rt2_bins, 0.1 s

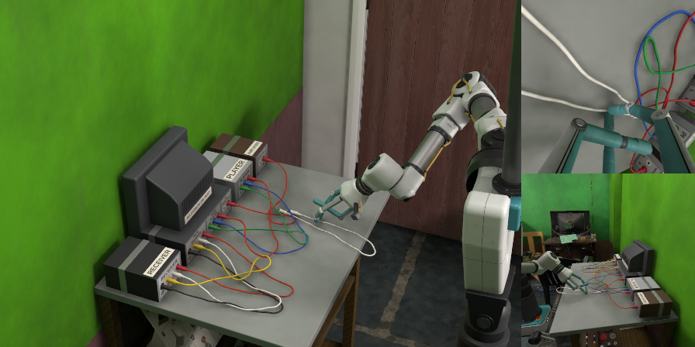R 530 -277 8, 62 -5 -78, 78 -6 62, 30, tips 0 53 154, 5 4 198, -4 4 198. Base. Camera -84 1517 1454, 34 -76 -56, -92 -40 -1

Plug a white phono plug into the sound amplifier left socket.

0 122 121 128 128 128 136 213 128 128 128 127 126 128 129 126 128 128 128 128
